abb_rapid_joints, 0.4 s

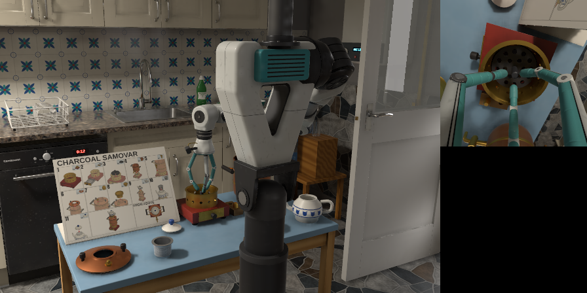R joints 52 30 -52 66 -126 87 -138, 622 -189 115, 3 2 -100, 95 -30 2, 26, tips 0 -20 199, 17 10 200, -16 10 199. Torso joints 480. Base. Camera -770 621 698, 82 -52 -25, -54 -84 1
MoveAbsJ [51.7,30.3,-52.2,65.7,-125.9,87.4,-138.3], vmax, fine, tool0;
g_MoveTo 26.1;
Set_thumb [0.0,-19.5,199.2];
Set_index [17.2,10.0,199.7];
Set_middle [-16.4,9.5,199.2];
Set_torso [479.8];
Set_base [0.0,0.0,0.0];

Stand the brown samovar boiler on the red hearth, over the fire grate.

MoveAbsJ [53.2,31.3,-52.0,68.2,-124.7,90.1,-137.2], vmax, fine, tool0;
g_MoveTo 26.7;
Set_thumb [0.0,-19.6,199.1];
Set_index [17.9,10.6,199.7];
Set_middle [-16.2,9.9,199.2];
Set_base [0.1,-0.1,0.0];
